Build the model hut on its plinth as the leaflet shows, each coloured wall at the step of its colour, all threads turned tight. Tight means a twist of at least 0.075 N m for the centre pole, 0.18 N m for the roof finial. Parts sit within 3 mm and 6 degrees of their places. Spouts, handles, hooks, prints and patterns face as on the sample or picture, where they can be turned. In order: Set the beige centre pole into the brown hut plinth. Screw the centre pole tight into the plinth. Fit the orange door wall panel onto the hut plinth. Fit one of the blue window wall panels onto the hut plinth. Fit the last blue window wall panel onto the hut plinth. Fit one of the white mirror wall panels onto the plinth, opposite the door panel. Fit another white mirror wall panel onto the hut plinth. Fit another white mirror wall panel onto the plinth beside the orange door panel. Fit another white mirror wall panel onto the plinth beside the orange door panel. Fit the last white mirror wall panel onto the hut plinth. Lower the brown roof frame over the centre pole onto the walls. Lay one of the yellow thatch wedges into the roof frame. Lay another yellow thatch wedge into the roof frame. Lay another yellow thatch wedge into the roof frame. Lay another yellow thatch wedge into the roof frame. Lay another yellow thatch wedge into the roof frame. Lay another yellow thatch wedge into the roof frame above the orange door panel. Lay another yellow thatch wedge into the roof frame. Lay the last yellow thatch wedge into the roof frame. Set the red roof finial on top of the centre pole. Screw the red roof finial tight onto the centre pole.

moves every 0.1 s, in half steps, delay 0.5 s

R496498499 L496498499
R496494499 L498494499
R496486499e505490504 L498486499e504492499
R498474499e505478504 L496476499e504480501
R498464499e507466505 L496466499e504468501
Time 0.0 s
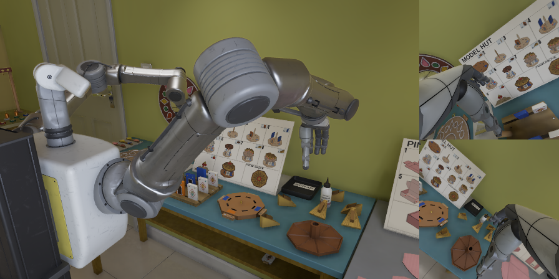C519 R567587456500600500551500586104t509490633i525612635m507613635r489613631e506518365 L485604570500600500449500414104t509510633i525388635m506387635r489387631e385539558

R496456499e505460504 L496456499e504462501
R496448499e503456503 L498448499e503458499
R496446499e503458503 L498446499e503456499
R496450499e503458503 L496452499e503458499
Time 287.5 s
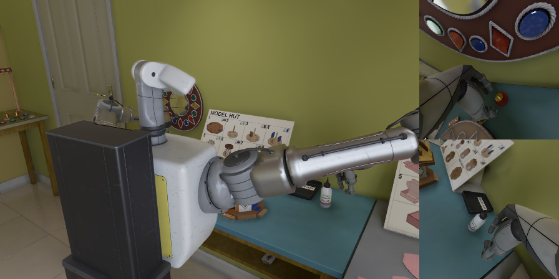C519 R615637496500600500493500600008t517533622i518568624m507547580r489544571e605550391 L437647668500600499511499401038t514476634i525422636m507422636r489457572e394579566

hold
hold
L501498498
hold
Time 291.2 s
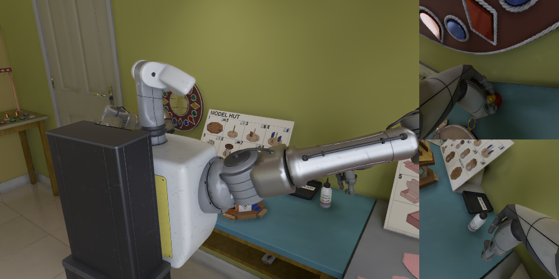C519 R615637496500600500493500600008t517533622i518568624m507547580r489544571e605550391 L438655670499600501511501401021t515469634i526432636m507433635r489457572e398585567

Lt501490498m500504498r500500497
Lt501489497i499507498m500505497r500500497
Lt501489497m500505498r500500497
L498490495t501489497r500499497
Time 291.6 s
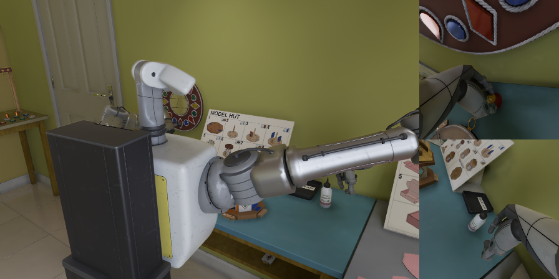C519 R615637496500600500493500600008t517533622i518568624m507547580r489544571e605550391 L438656670499600501511501401019t515469634i526433635m507434635r489456570e398585567

L495474492t501488497r500499497
L495462477t501488497m499506498r500499497
L499464451t501488497
L513468428t501487497i499508498r500499498e449462484
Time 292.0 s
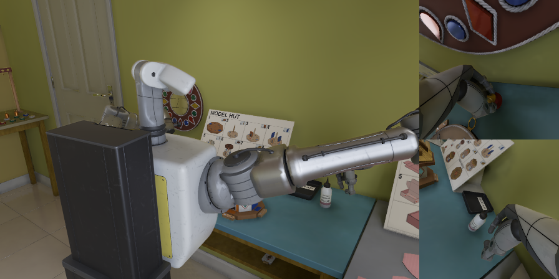C519 R615637496500600500493500600008t517533622i518568624m507547580r489544571e605550391 L438655670499600501511501401018t515468634i526433636m507434635r489456566e398585567

L534470412498502499500t501485496e459462485
L552470404t501485496r500498499e471470487
L557474400498502499500t501486496i498508497m500506497e480476491
L557472401498502499500t501486496i498509497e489480494
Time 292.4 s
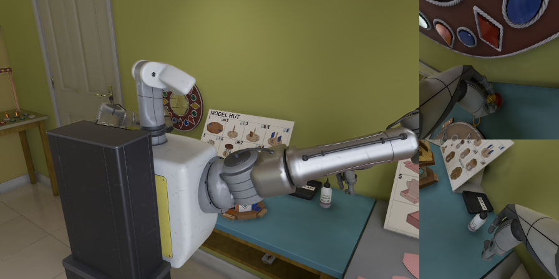C519 R615637496500600500493500600008t517533622i518568624m507547580r489544571e605550391 L438651668499600501511501401018t516468634i526433636m507434635r489455562e394582567

L555472401t501486496e497482497
L556472399497502501500t501485496m500505498e504482499
L557470400498504499500t501485496e508482501
L557472401t501485496e514484503
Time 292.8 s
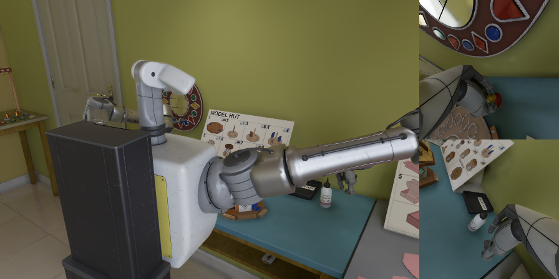C519 R615637496500600500493500600008t517533622i518568624m507547580r489544571e605550391 L446644648500600502510502401017t516468634i526433636m506434635r489453560e384574563

L555472401496502501500t501485496e523486506
L555472401496502501500t501485496e531486509
L557472401t501485496e536486511
L557476400497502501500t501485496e542488513
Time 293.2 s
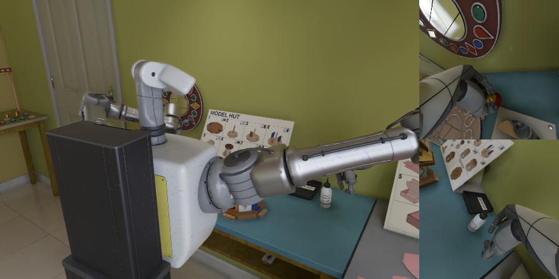C519 R615637496500600500493500600008t517533622i518568624m507547580r489544571e605550391 L458638627500600502509502400017t516468634i526434636m506435635r489453560e381570562

L557476400497504501500t501485496e555488513
L558476398t501485496e561486513
L558476398t501485496
L557476400497502501500t501485496
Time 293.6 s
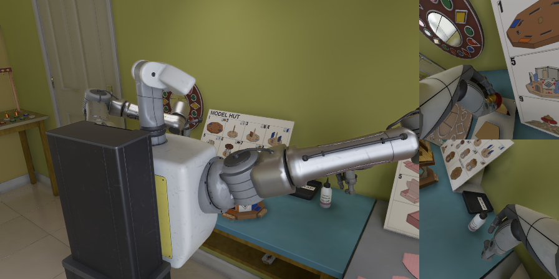C519 R615637496500600500493500600008t517533622i518568624m507547580r489544571e605550391 L471632606500600501507501400017t516468634i526434636m506435635r489453560e384566562

L557476400t501485496
L557476400498502499500t501485496e587482506
L556476399500504500500t501485496e591478501
L556476399t501485496e599460491
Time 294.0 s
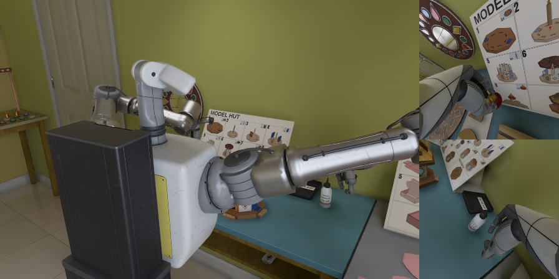C519 R615637496500600500493500600008t517533622i518568624m507547580r489544571e605550391 L481628588500600501506501400017t516468634i526434636m506435635r489453560e394563565

L556476399497502501500t501485496e604442478
L557476401497502501500t501485496i498509497e604426465
L555476401t501485495e602436460
L555474401498502499500t501485495e600440451
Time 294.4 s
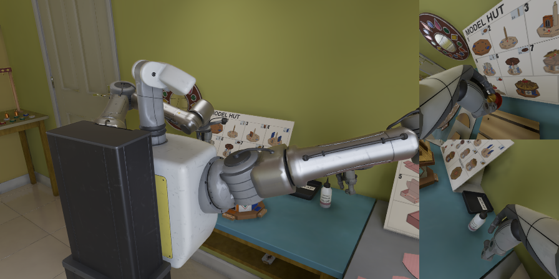C519 R615637496500600500493500600008t517533622i518568624m507547580r489544571e605550391 L495622564501600501505501400017t516468634i526434636m506435635r489453560e410560567

L555474401t501485496e597440443
L551476406498502499500t501486496e589454443
L547478411498504499500t501485496e580468444
L539482427t501485496e563462442
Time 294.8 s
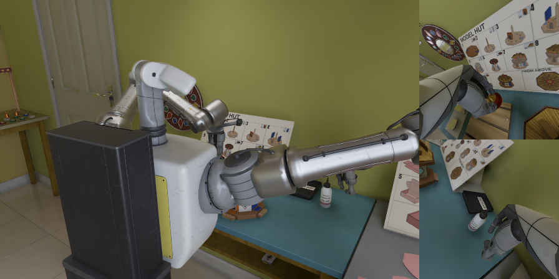C519 R616637496500600500493500600008t517533622i518568624m507547580r489544571e605550391 L508618543500600501503501400017t516468634i526434636m506435635r489453560e432548562

L526486450t501485496e541462451
L515490471t501485496m500505499
Lt501485496
L498498499t501485496
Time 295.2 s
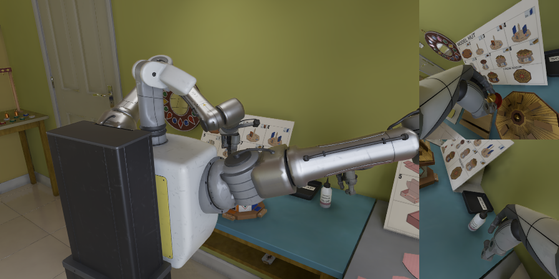C519 R616637495500600500493500600008t517533622i518568624m507547580r489544571e605550391 L520613522500600500501500400017t516468634i526434635m506435635r489453560e453536551

Lt501485496m500505498
Lt501485496
Lt501485496
Lt501485496
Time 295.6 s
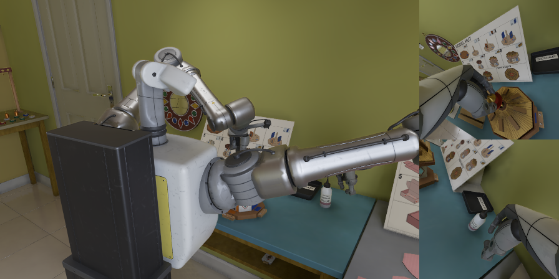C519 R615637495500600500493500600008t517533622i518568624m507547580r489544571e605550391 L526610512500600500501500400017t516468634i526434635m506434635r489453560e463528541

L496498501t501485496
Lt501485496
Lt501485496
Lt501485496
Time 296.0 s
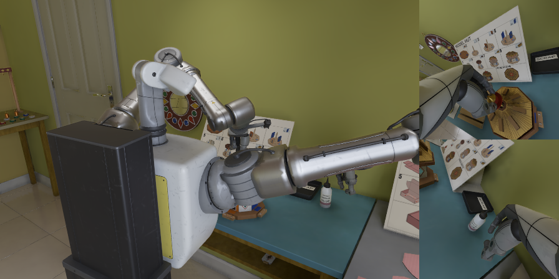C519 R615637496500600500493500600008t517533622i518568624m507547580r489544571e605550391 L526610513500600500500500400017t516468634i526434635m507435636r489453560e463529541

Lt501485496
L496502499t501485496
L496514501t501485496
L496528501t501485496
L497534501t501485496
L497534501t501485496
L497528501t501485496
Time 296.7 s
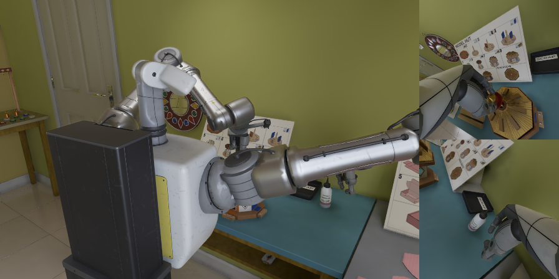C519 R615637496500600500493500600008t517533622i518568624m507547580r489544571e605550391 L526610513500600500500500400017t516468634i526434635m507435636r489453560e462529541

L496520499t501485496
L497514497t501485496
L496512499t501485496
Lt501485496
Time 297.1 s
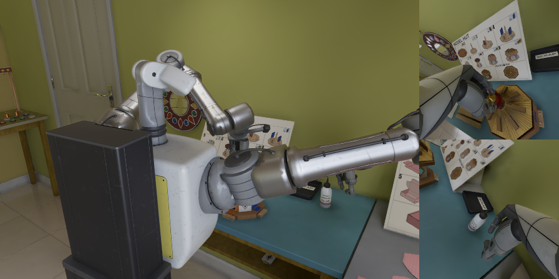C519 R615637496500600500493500600008t517533622i518568624m507547580r489544571e605550391 L525615513500600500500500400017t516468634i526434635m507435636r489453560e464532542

Lt501486496
Lt501486496
Lt501486496
L497502501500504500500t501486496
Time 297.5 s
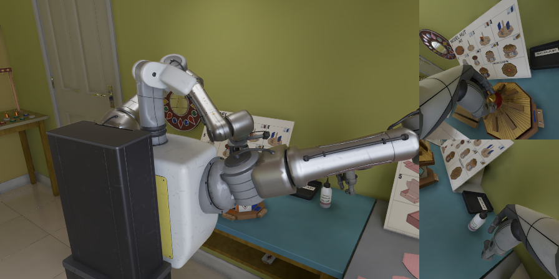C519 R615637496500600500493500600008t517533622i518568624m507547580r489544571e605550391 L525621513500600500500500400017t516468634i526434635m507435636r489453560e466535543

L497502501500522500500t501486496
L497500501500546500500t501486496
L497502501500576500500t501485496
L497502501500598500500t501485496e420526556
L497500501500608500500t501485496
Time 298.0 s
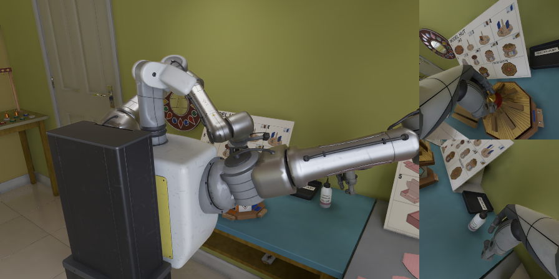C519 R615637495500600500493500600008t517533622i518568624m507547580r489544571e605550391 L525622513500600500500500400017t516468634i526434635m507435635r489453560e466535543

L496500499501610498500t501485496e395540560
L496502499499610497500t501485496
L496502499498610499500t501485496
L496502501498608499500t501486496e424504515
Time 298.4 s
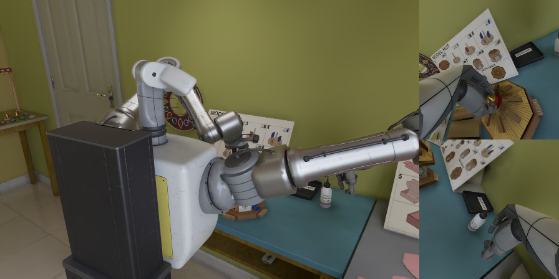C519 R615637495500600500493500600008t517533622i518568624m507547580r489544571e605550391 L526622513500600500459500409017t515468634i526434635m507435635r489453560e460538548

L496502499498604499500t501486496i498510497
L496500499498588499500t500487496e489436473
L498500499499568497500t500487497
L499500502499556497500t500487497e518468481
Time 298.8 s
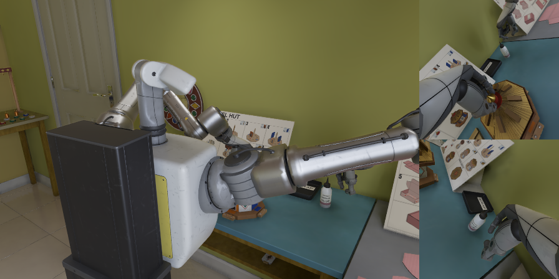C519 R615637496500600500493500600008t517533622i518568624m507547580r489544571e605550391 L526622513499600500406499466017t516468634i526434635m507435635r489453560e439544559

L499500502498556499500t500487497m500505498e510542519
L498502499500570500500t500486496e512612549
L496500499500584500500t500486496
L496500499499596502500t500486496
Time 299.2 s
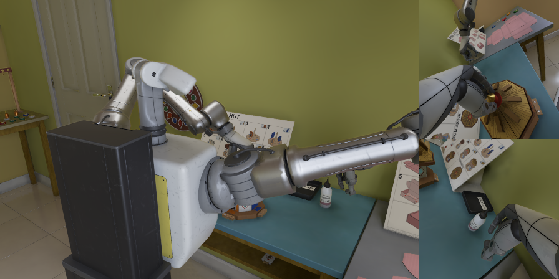C519 R616637496500600500493500600008t517533622i518568624m507547580r489544571e605550391 L526622513499600501406499535017t516467634i526433635m507434635r489453560e429538558

L497500497499604502500t500487497
L497500497499610502500t500487497e591568490
L496500499499610502500t500487496
L496500499499610502500t500486496e604532465
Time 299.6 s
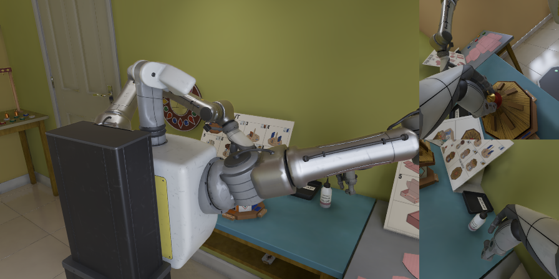C519 R615637495500600500493500600008t517533622i518568624m507547580r489544571e605550391 L526622513500600501433499574017t516467634i526433635m507435635r489453560e431544561

L494500498502610501500t500486496e598508457
L494500498502610501500t500486496e592498452
L496500499502610501500t500486496e582484449
L496500499504610501500t500486496e570446442
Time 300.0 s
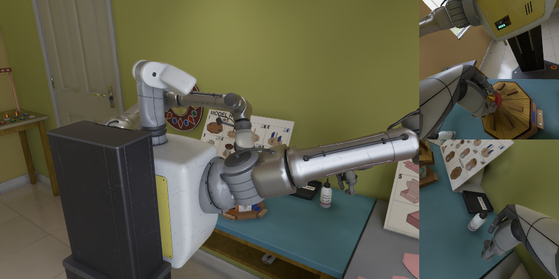C519 R616637496500600500493500600008t517533622i518568624m507547580r489544571e605550391 L526622513501600500493500600017t516467634i526433636m507435635r489453560e445563563

L496500499504610501500t500486496e558412434
L496498501504610501500t500486496e545396427
L496498501502610501500t500486496e529420442
L496498501502598501500t500486496
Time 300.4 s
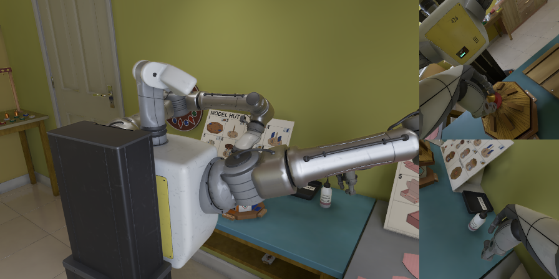C519 R616637496500600500493500600008t517533622i518568624m507547580r489544571e605550391 L526622512501600499568500573017t516468634i525434635m507435635r489453560e464566556

L496498501503574499500t500486496e505482487
L496500501503546499500t500486496e502482488
Lt500485496
Lt500485496m500503499
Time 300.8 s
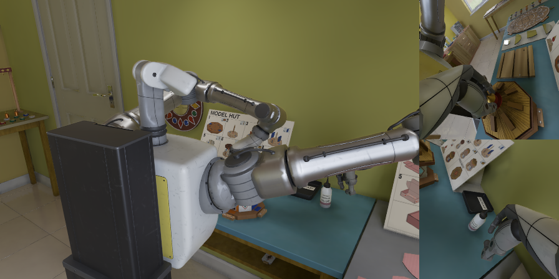C519 R616637495500600500493500600008t517533622i518568624m507547580r489544571e605550391 L526622512500600499600500491017t516468634i525434635m507435635r489453560e476550543

L497498501t500485496
Lt500486496i499509497
Lt500493498i499504498m500502499
L496496499t500499500i499500500m500500499
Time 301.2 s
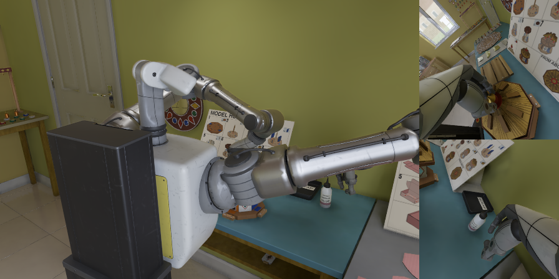C519 R615637496500600500492500600008t517533622i518568624m507547580r489544571e605550391 L525622513500600499586500448017t515468634i525434635m507436635r489453560e477543539

Lt500501500i500499500m500499500
L497494501
L497494501500498500500t500501500i500499500m500499500
L498496499500494500500i500498500m500498500
L498498499500482500500t499504500i500494500m500494500r500501501
L496498499500470500500t499507499i500491500m500490500r500502505
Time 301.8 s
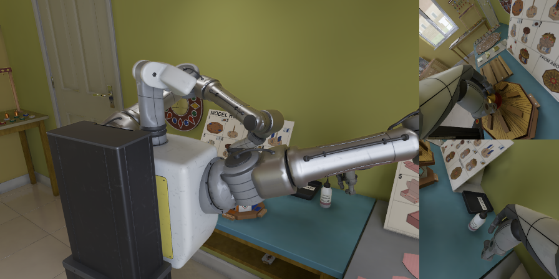C519 R615637495500600500493500600008t517533622i518568624m507547580r489544571e605550391 L525622513500600500585500447018t515469634i526434635m507435635r489453560e477542538

L498498499501446498500t499506500i500493500r500503507e503500497
L498498499501418498500t500502500r500502507
L498498499500400500500t500499500r500501505e493502508
L497498501497396501500r500500504e484500515
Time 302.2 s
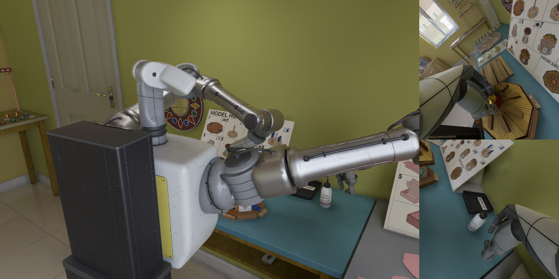C519 R615637496500600500493500600008t517533622i518568624m507547580r489544571e605550391 L525621513500600500586500449022t515471634i526432636m507433635r489453560e477542538

L498498499498396499500r500500502
L498500499500396500500
L497498501498396499500e440538561
L496498501498396499500e422554574
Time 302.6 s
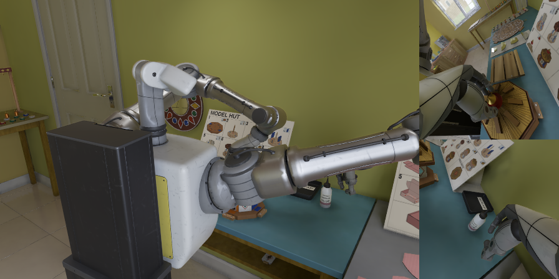C519 R615637495500600500493500600008t517533622i518568624m507547580r489544571e605550391 L526621512501600501599499486038t514477634i526423635m507423635r489456567e477542538

L495500502498394499500e412546568
L497498501499396497500
L497498497499396497500
L497498497499396497500e418450509
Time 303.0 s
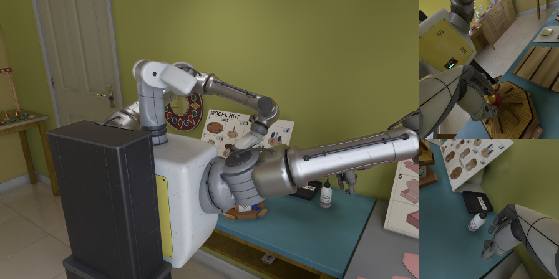C519 R615637496500600500493500600008t517533622i518568624m507547580r489544571e605550391 L526621512500600501580500559037t514476634i526423635m507423635r489456571e471542543

L496498499499396497500
L498498499501396498500e452388455
L497498497501398498500
L497498497501402496500
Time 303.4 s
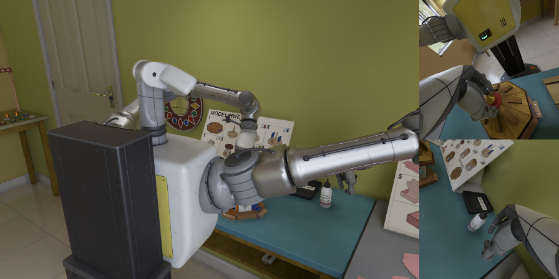C519 R615637496500600500492500600008t517533622i518568624m507547580r489544571e605550391 L526622513499600501515499599037t514476634i526423635m507423635r489456571e453548556

L495496496501414496500
L496494501501430498500
L496496505503452499500
L494500506503478499500
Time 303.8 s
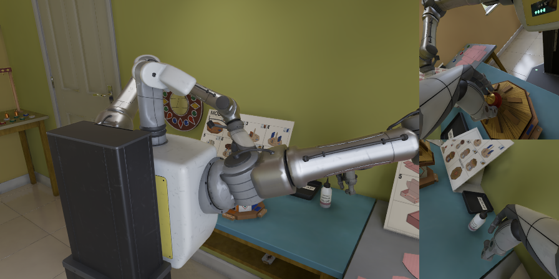C519 R615637496500600500493500600008t517533622i518568624m507547580r489544571e605550391 L526622513498600500442499581037t514476634i526423635m507423635r489456571e439531553

L494500504503494499500
hold
hold
hold
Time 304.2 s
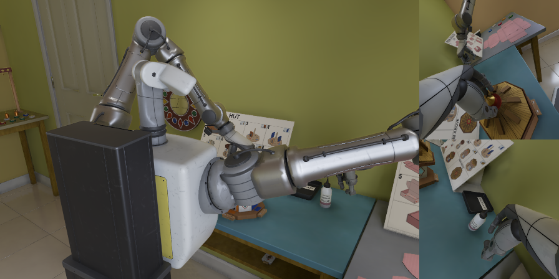C519 R616637495500600500493500600008t517533622i518568624m507547580r489544571e605550391 L526621512499600499405500530037t514476634i526423635m507423635r489456571e450501520

hold
L497500497
hold
hold
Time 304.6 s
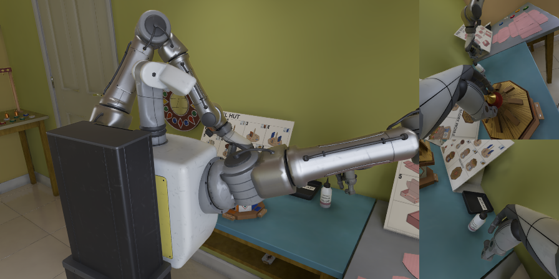C519 R615637496500600500492500600008t517533622i518568624m507547580r489544571e605550392 L526621513500600500402500520037t514476634i526423635m507423635r489456571e454498512

hold
Lt500497500i500503500m500503500
Lt501496500i500505500m500505500
Lt501496500i500505500m500505500
